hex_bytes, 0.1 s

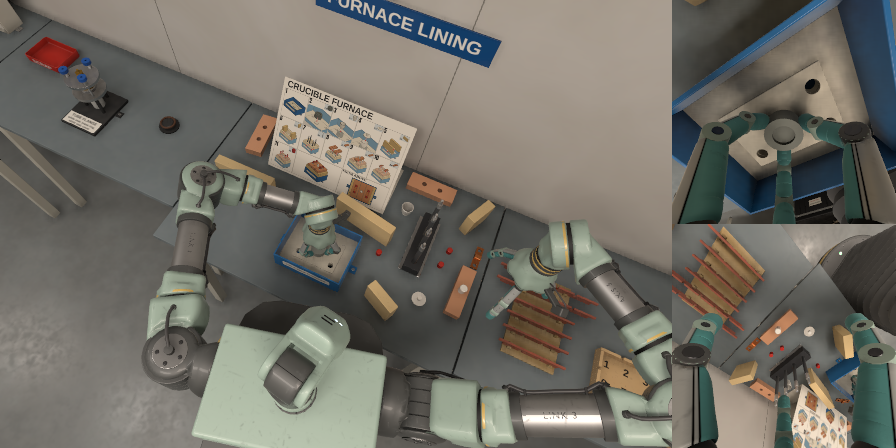R 436 862 288, 0 100 0, -98 0 18, 142, tips 0 -82 147, 71 41 147, -71 41 147. L 12 1125 485, 1 100 0, 90 -1 -43, 38, tips 0 27 146, 24 -14 146, -24 -13 146. Base. Camera 1953, 5 89 45, 100 -6 0

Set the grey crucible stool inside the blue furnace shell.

8317E881680080080004B8008598007B47DA80084D7DA800800800800800800800D5180082680D83E7E381A7B77DC817800800800
